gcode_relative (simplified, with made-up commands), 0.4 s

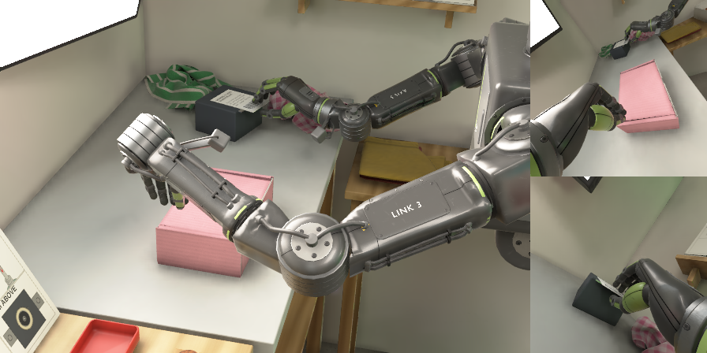R 539 -432 79, 80 -29 -52, 49 -17 85, 14, tips 15 32 125, 21 63 125, 4 59 126, -13 60 122, -27 61 109. L 566 108 140, -10 -18 -98, -28 95 -15, 0, tips 14 -43 124, 21 -52 126, 4 -53 125, -12 -51 122, -27 -53 109. Base. Camera 205 1264 856, 16 -86 -48, -98 -20 3

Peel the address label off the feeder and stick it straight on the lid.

T1 G91 G1 X3.2 Y-0.9 Z0.0 A0.0 B0.0 C0.0 S0.0
T1 M100 (thumb) -0.9 5.6 0.0
T1 M100 (index) 0.0 -5.0 0.1
T1 M100 (middle) 0.0 -7.0 0.2
T1 M100 (ring) 0.0 -6.3 0.1
T1 M100 (little) 0.0 -5.1 0.0
T2 M100 (index) 1.0 -1.6 -0.1
